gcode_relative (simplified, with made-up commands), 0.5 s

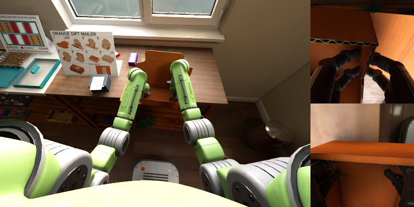R 582 -80 35, 11 -1 -99, -99 2 -11, 84, tips 18 -50 146, 18 50 147, -18 50 147, -18 -50 147. L 580 122 25, 31 -1 -95, 1 100 0, 2, tips 18 8 147, 18 -11 147, -18 -8 146, -18 11 146. Base. Head 4 59. Camera 101 6 697, 51 4 -86, 8 -100 0

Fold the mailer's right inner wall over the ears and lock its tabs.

T1 G91 G1 X0.3 Y-5.6 Z-24.9 A0.3 B5.1 C-0.1 S83.8
T2 G91 G1 X-0.3 Y0.4 Z3.7 A0.2 B0.9 C-0.4 S32.3
T2 M100 (thumb) 1.1 15.4 -0.9
T2 M100 (index) 0.0 -12.3 -0.3
T2 M100 (middle) 0.0 -14.8 0.0
T2 M100 (ring) 0.0 13.0 1.0
